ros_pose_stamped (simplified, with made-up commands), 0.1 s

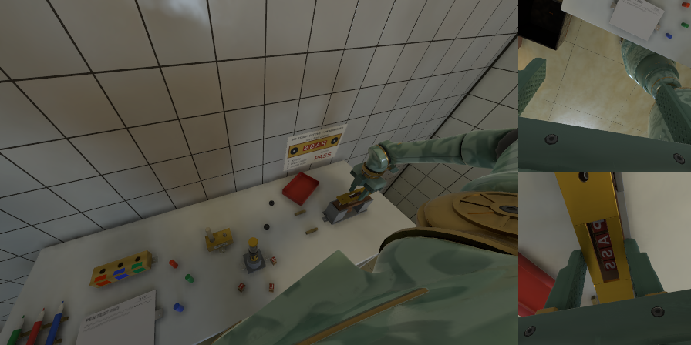R 269 -615 919, 1 1 -100, -98 18 -1, 39. L 341 456 1450, 0 0 -100, 0 -100 0, 110. Base. Head -31 45. Camera 103 -43 1487, 60 -37 -71, -52 -85 0
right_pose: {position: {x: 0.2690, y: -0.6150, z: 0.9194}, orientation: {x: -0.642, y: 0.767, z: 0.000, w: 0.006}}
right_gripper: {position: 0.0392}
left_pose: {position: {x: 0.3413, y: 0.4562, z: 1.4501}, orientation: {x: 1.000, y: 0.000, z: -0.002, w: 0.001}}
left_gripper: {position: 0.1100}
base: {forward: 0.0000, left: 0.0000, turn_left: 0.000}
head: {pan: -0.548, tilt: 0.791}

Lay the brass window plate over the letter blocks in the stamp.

right_pose: {position: {x: 0.2685, y: -0.6146, z: 0.9130}, orientation: {x: -0.643, y: 0.766, z: -0.002, w: 0.004}}
right_gripper: {position: 0.0292}
left_pose: {position: {x: 0.3409, y: 0.4567, z: 1.4500}, orientation: {x: 1.000, y: 0.000, z: -0.002, w: 0.001}}
